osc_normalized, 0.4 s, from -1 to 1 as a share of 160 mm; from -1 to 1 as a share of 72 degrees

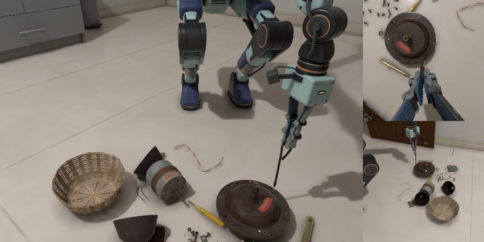R 584 59 224, 1 -5 -100, -98 -21 0, 4. Camera 1139 -259 636, -85 7 -53, 8 100 0

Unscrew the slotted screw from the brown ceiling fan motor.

[0.051, -0.014, 0.021, 0.000, -0.003, -0.671, 1.00]
